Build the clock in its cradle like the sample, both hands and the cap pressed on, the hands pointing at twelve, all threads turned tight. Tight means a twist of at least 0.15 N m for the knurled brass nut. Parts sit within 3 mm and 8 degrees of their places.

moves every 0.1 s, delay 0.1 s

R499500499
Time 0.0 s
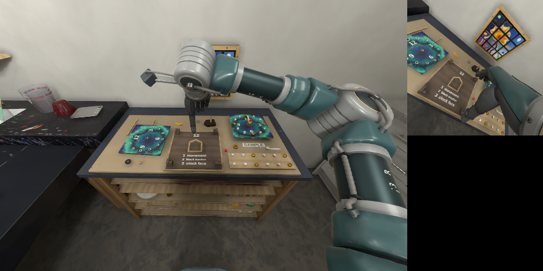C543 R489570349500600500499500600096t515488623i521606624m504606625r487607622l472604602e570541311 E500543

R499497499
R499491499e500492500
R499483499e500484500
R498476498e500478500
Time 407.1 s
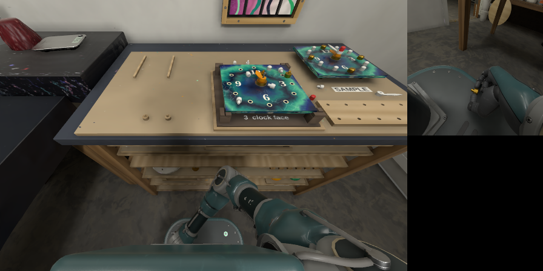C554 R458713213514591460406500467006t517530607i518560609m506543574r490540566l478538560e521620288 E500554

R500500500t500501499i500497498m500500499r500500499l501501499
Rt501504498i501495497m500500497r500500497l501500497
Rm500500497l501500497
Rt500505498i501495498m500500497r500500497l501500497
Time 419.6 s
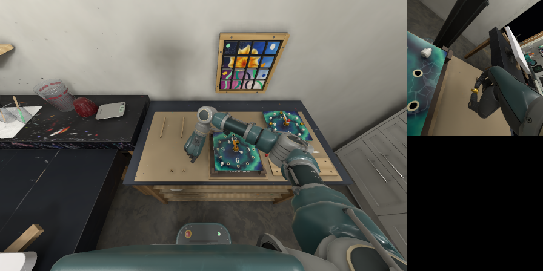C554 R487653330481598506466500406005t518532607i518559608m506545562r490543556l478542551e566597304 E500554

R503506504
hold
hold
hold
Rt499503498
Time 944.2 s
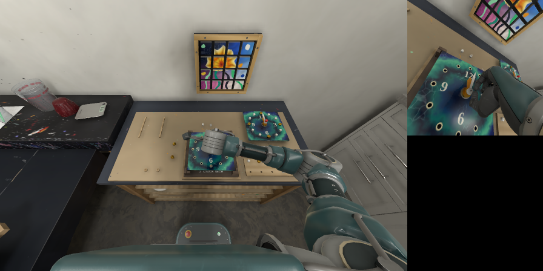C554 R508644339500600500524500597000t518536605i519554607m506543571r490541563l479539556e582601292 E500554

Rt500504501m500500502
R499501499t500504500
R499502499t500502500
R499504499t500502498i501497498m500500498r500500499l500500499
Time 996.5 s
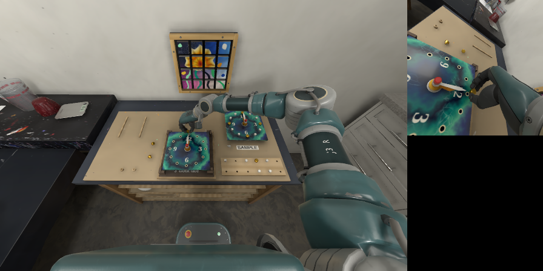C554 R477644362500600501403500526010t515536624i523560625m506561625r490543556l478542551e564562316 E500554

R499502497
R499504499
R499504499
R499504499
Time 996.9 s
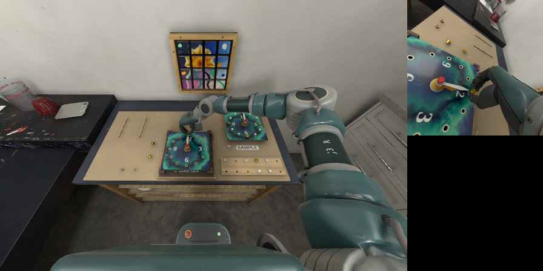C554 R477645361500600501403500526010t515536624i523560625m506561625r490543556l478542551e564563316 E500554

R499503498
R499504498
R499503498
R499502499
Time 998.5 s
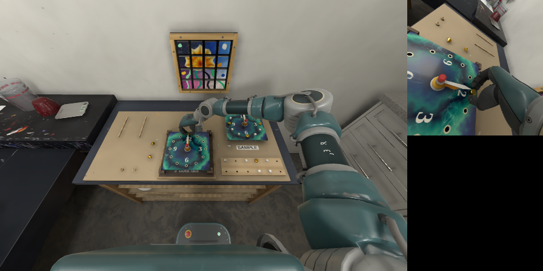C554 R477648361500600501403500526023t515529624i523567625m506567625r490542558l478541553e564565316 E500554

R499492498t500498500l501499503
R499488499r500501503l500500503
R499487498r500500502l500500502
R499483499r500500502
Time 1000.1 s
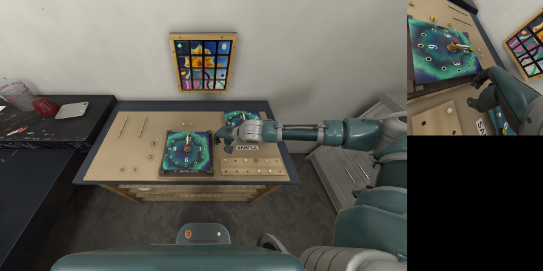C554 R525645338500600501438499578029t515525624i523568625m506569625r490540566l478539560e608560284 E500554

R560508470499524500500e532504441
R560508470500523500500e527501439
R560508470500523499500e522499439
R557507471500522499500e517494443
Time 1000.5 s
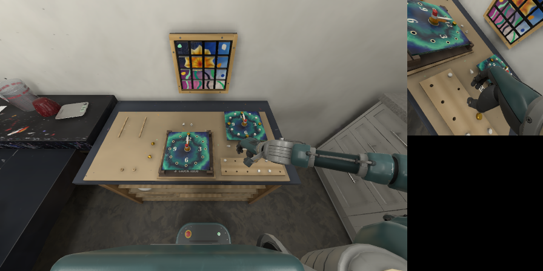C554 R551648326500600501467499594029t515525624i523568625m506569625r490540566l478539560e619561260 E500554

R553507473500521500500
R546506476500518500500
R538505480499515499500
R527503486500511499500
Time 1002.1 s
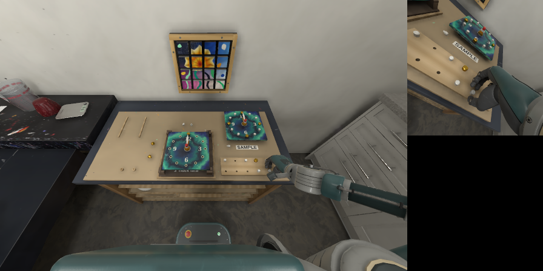C554 R576657314500600501500499600022t515528624i524566625m506565625r490540566l478539560e623559241 E500554

Rt500504499i500499500m500498499l500500499
Rt501508498i500496499m500495499r500500497l500500498
Rt501510497i499495498m500495498r500500497l501500497
Rt500508498i499495499m500497499r500500497
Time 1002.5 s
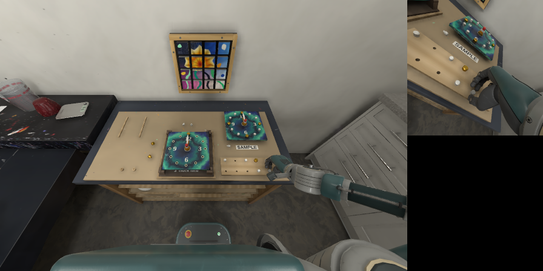C554 R576657314500600501500499600013t515533623i523562624m506561624r490540564l479539558e623559241 E500554

Rt500496501i500502501m500504501r500500502l500500502
Rt500494502r500500502l500500502
Ri501503501r500500502
Rt500494502i501502501m500501501r500500501l500500501
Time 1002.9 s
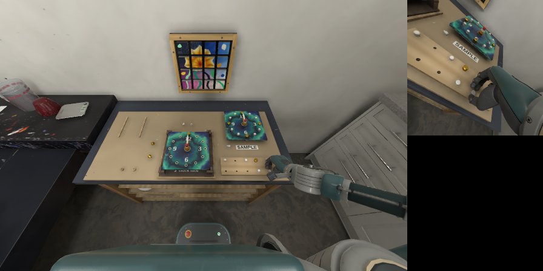C554 R576657314500600501500499600017t515531624i523564625m506564625r490540565l479539559e623559241 E500554

Rr500500501
R499500499t500494501
hold
Rt500496501
Rt500502500
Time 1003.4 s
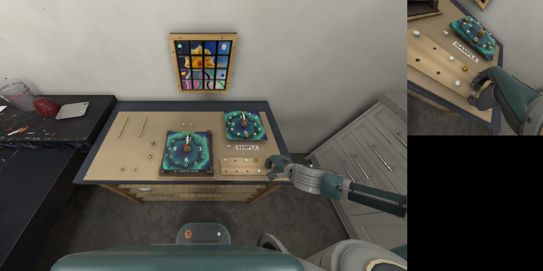C554 R576657314500600501500499600022t515527625i524564626m506564625r490540566l478539560e623559241 E500554

Rt500503499
Rt500507499i500496500m500496500
Rt500507500i500494500m500495500
R499499499t500505500i500494500m500495500
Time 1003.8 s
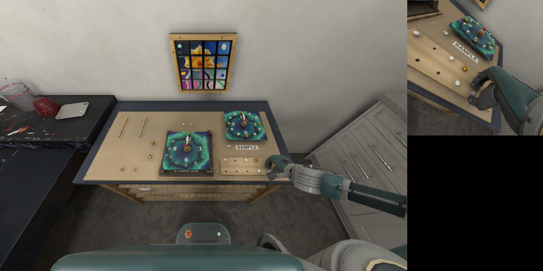C554 R576657314500600501500499600017t515531624i524564626m506562626r490540566l478539560e623559241 E500554

Rt500500499i500493500m500495500
Ri500494500m500495500
Rt500498500i500493500m500494500
R499500499i499494499m500494499
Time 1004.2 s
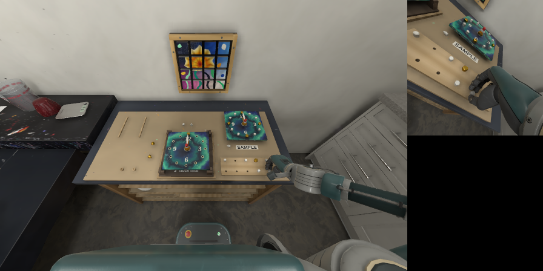C554 R576656314500600501500499600009t515531624i524555626m506555626r490540566l478539560e623559241 E500554

Rt500502500i499497499m500499499
Rt501508498i499497498m500497498r500500498l500500499
Rt501513496i499495498m500496497r500500497l501500497
Rr500500497
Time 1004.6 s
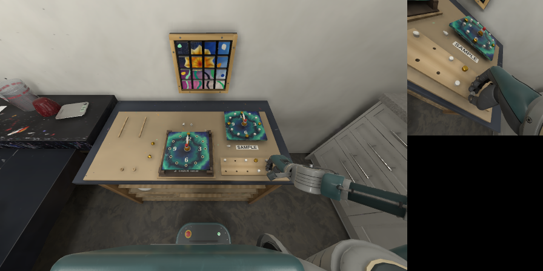C554 R576657314500600501500499600005t515532624i524551625m506554625r490540565l478539559e623559241 E500554

Ri498494498m499493497r500500497l501501497
R499499499r500500497
R499496499r500500497l501501498
R499493499i499495498r500500497l500500498
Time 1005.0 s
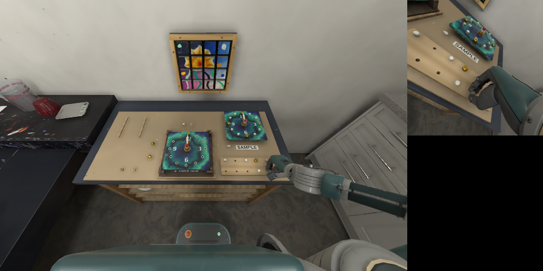C554 R576656314500600501500499600004t515533624i523551625m506554625r490540561l479540555e623559241 E500554

R499490499
R496488500r500501497l500500498
R488490505
R478492511
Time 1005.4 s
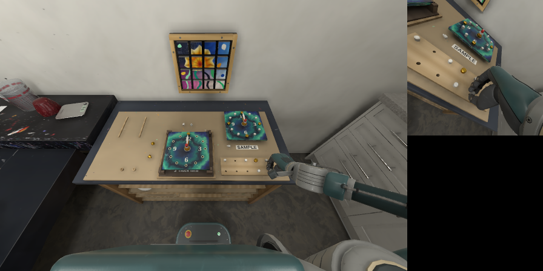C554 R574652315500600501500499600004t515533624i524550625m506554625r490541557l479540552e623558240 E500554

R467492517t500510497r500501499l500501499
R457491521
R447491526
R440491529r499501499l500501499e480512567
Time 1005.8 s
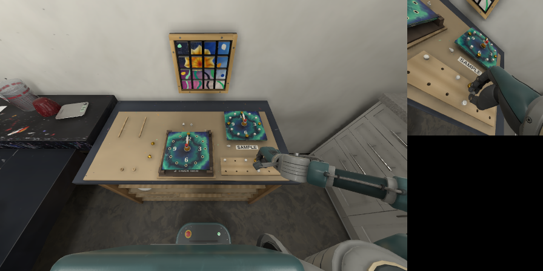C554 R560649322500600501500499600004t515533624i524550625m506554625r490542557l478541552e621561251 E500554

R437491531e472510571
R436491532500499500500e465510568
R436491531e458509564
R436491531500500500500e454507559
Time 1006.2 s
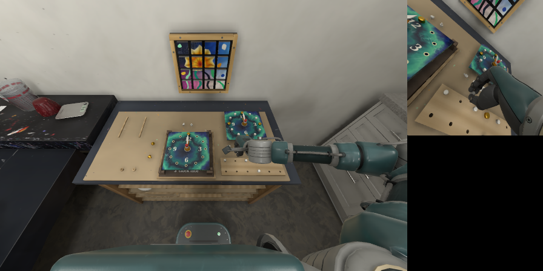C554 R532645336500600500499500600004t515533624i524550625m506554625r490542556l478542551e606567286 E500554

R436491532e450505554
R436492531e448505547
R438493530500500500500e447505540
R443496527e450505532
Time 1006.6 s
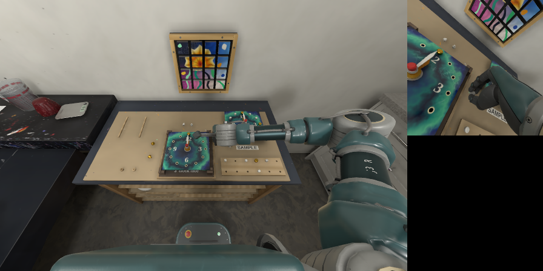C554 R506642349500600500500500600004t515533624i524550625m506554625r490542556l478542551e585569306 E500554

R452500523e457507523
R462503518t499510497r500501500e465506516
R474505513
R483504508i499496499
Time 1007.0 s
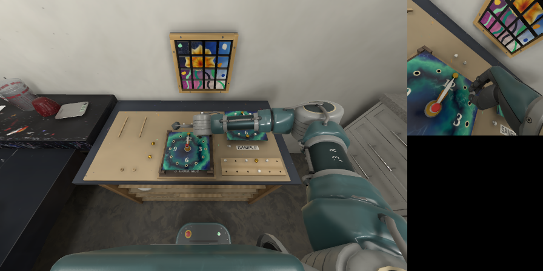C554 R491643356500600500500500600004t515533624i524550625m506554625r490543556l478542551e572570312 E500554

R492502503
hold
hold
hold
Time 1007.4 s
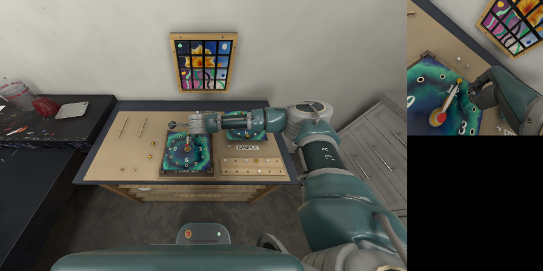C554 R488644358500600500500500600003t515533624i524550625m506554625r490543556l478542551e567572314 E500554

hold
R498500501
R498501502
R498502502
R499503500
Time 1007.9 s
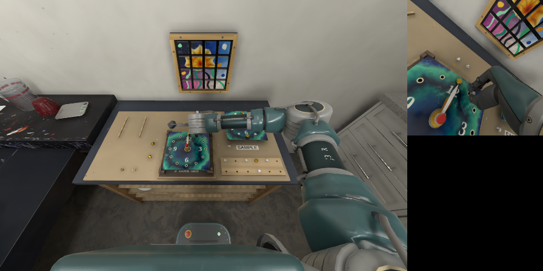C554 R488644359500600500500500600003t515533624i524550625m506554625r490543556l478542551e567572314 E500554

R499503499
R499504499
R499504499
R499504499
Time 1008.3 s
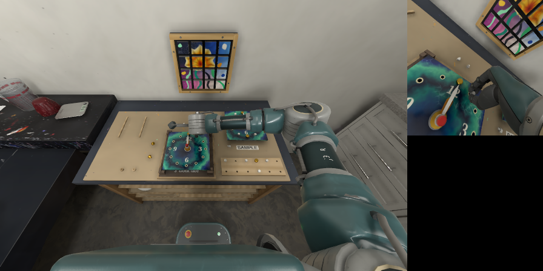C554 R488646359500600500500500600003t515533624i524550625m506554625r490543556l478542551e566573314 E500554

R499504499
R499504499t500511497m500492496
R500504499t501513497i498496498
Rt501514495i498495497m500491495
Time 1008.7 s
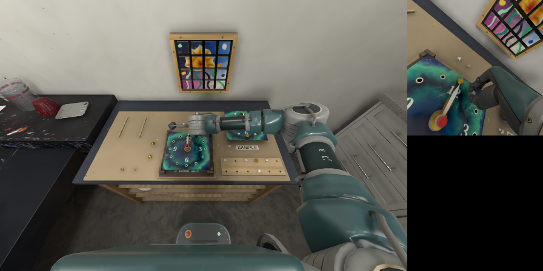C554 R488646360500600501500499600003t514534624i524550625m506554625r490543556l478542551e566573314 E500554

Rt500510497i499497498m499493496
R499499498
Ri499497499m499492496
hold
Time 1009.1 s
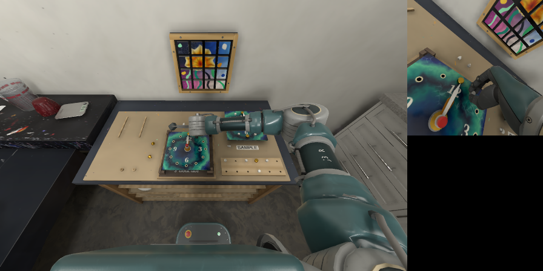C554 R488647359500600500500500600003t515534624i523550625m506554625r490543556l478542551e566574314 E500554

Rt500507498i499497499m500494497
R499500499t500502499i500499499m500498499
R499501499t500499500i500500499m500501500
Rt500499500i500501500m500501500
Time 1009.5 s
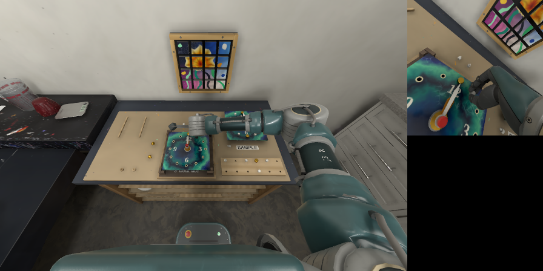C554 R488647359500600500500500600005t515533624i524551625m506555625r490543556l478542551e566574314 E500554

Rt500499500i500502500m500502500
Rt500498500i500503500m500502500
Rt500495500i501508500m499507500r500499501l500499501
Rt500491501i500515501m500511500r500499502
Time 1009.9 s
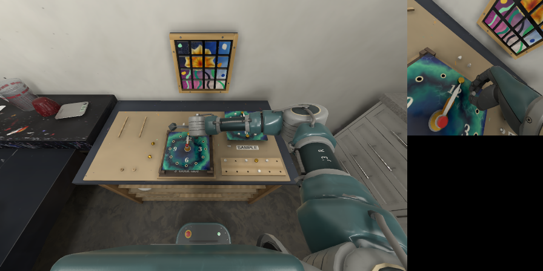C554 R488648359500600500500500600009t514531624i524553625m506557625r490543556l478542551e566574314 E500554

R499499499t501494500r500498506l501498505
R499496499t501498500r500499504l501499503
R499492499i500503500r500497504l501499506
R499489499t500501500r500499505
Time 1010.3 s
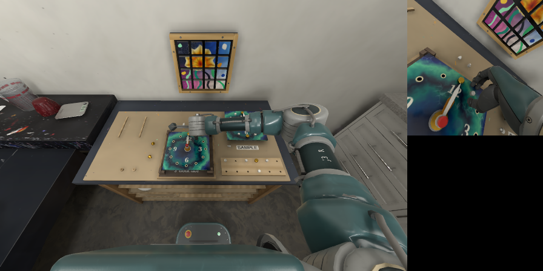C554 R488647359500600500500500600028t515524624i524567625m506568625r490541561l478540555e566574314 E500554

R501488498
R507492494l500500502e510492498
R516497489
R525501483
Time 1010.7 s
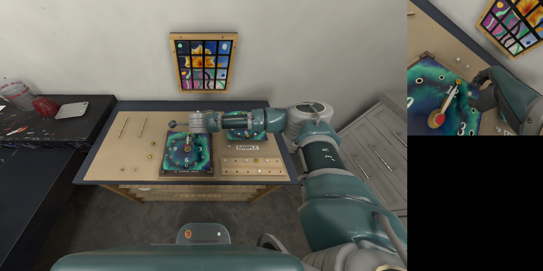C554 R489643358500600500500500600028t515525624i524568625m506568625r490540565l479539559e568571314 E500554

R533502478
R542504473e540497479
R548506470e547496472
R552507467e550497465
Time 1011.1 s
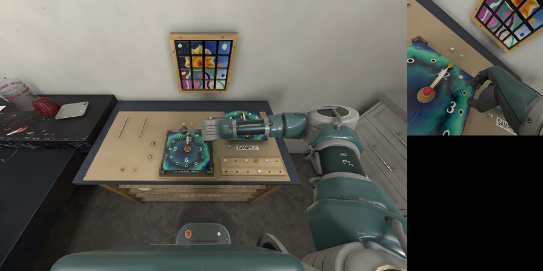C554 R505644349500600500500500600028t515525624i524568625m506568625r490540566l478539560e586570305 E500554

R554507465499499500500e550495459
R555507465e549494453
R555507465e546493448
R554508464e542493443
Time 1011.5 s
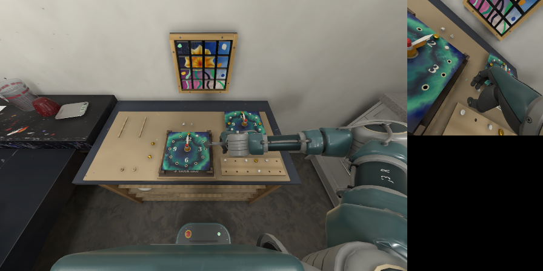C554 R525647337500600500499500600028t515525624i524568625m506568625r490540566l478539560e601569292 E500554

R553507465e537490440
R551506468e531487440
R547506471
R539505475
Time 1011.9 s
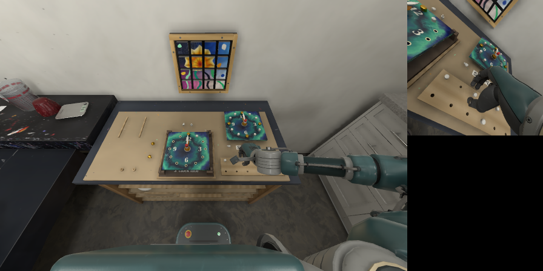C554 R547650323500600500499500600028t515525624i524568625m506568625r490540566l478539560e616565268 E500554

R531504479500500500500
R522502485
R515501490
R507501495
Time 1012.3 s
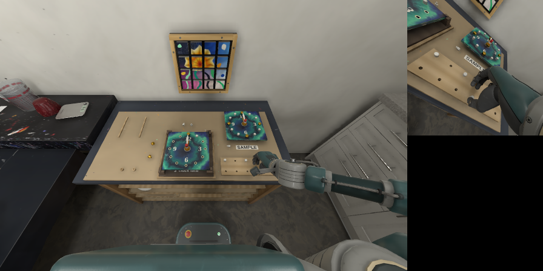C554 R562652315500600500499500600028t515525624i524568625m506568625r490540566l478539560e622561249 E500554

hold
hold
hold
hold
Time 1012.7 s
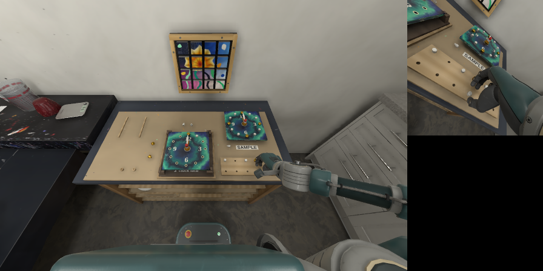C554 R563652314500600500499500600028t515525624i524568625m506568625r490540566l478539560e622561248 E500554

R499505498t500504500i500496500m500496500
R499510498t500504499i500498499m500497499l500500499
R500511498t500501500i500498500m500498500l501500500
R500508499t500501500i500499500m500499500
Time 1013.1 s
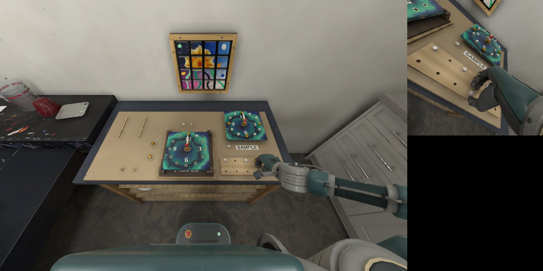C554 R563655314500600500499500600022t515528624i524566625m506565625r490540566l479539559e622562250 E500554

R499505499t501507499i499496500m500496499r500501498l500500499
Rt500499500i500501500m501500500r500500501l500499500
Rt500504499i500497499m500497499r500500499l500500499
Rt499498501i501500500m500501501r500500501l500500501
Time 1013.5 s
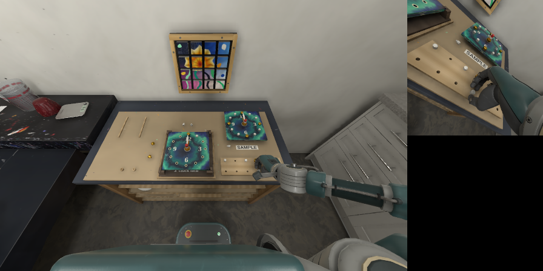C554 R563657314500600500499500600017t515531623i524564625m506563625r490540565l479539559e621562250 E500554

hold
Ri500501501
Rm500502501
hold
Rt500503500i500498500m500498500
Rt500505500i500495500m500495500
Rt500505500i500495500
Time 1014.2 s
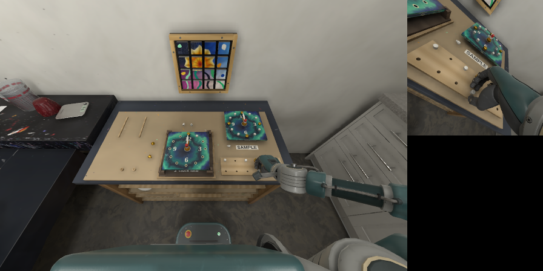C554 R563657314500600500499500600017t515531624i524563625m506562625r490540566l478539560e622562250 E500554

Rt500505500i500494500m500495500
Rt500505500i500493500m500495500
Rt500501500i500493499m500495500
Ri499491499m500500499
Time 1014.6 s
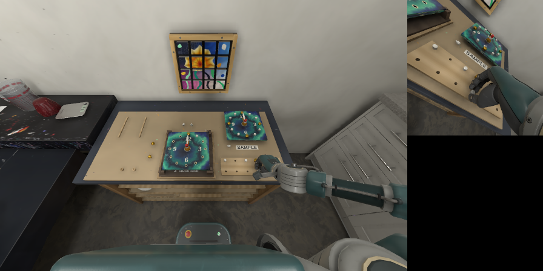C554 R563656314500600500499500600007t515535625i524556626m506557626r490540566l478539560e622562250 E500554

Rt500508497i499496498m500497498l501500499
Rt501515495i498496498m500494497r500500497l501500497
Rt502520493i498494496m499491496
R500500499t502516494r500500497l501500497
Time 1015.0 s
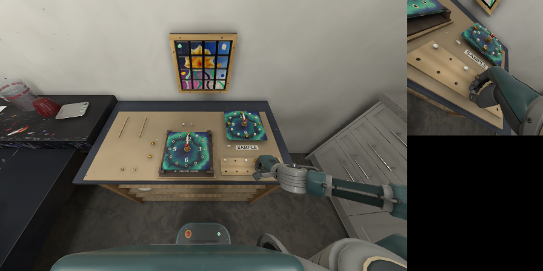C554 R563657314500600500499500600004t515537624i524554625m506557625r490540564l479539557e622562250 E500554

Rt502517494i498492497m499490496r500500497l501500497
hold
R499497499t501511497i499495499m500493497r500500497l500500498
R499495499t501513496i499494498m500492497r500500497l500500498
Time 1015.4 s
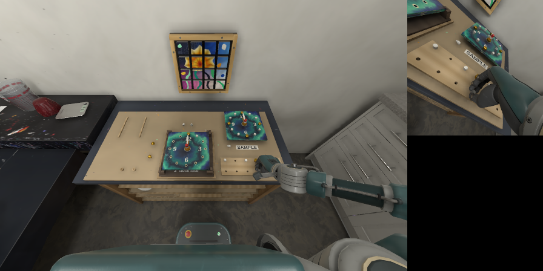C554 R563657314500600500499500600003t515538624i523554625m505557625r490540561l479539555e622562250 E500554

R499491499t500511497i499495498m500493497l500500498
R497488500t500511496r500501498l500501498
R490489504
R480492508r500501499l500501499
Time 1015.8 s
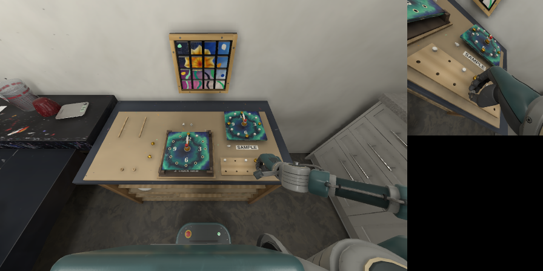C554 R562653314500600500499500600003t515537624i524554625m505557626r490541558l479540552e622561250 E500554

R469493514
R459491518r499501499l500501499e487509545
R449490522e480510557
R442489525e472510564
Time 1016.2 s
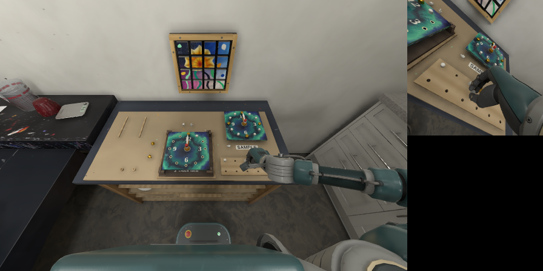C554 R546649322500600500499500600003t515537624i524554625m505557626r490541557l478541551e616565267 E500554

R438489528r500502499l500501500e463511566
R437489528e457509563
R437488528e453507557
R437488528e449506551
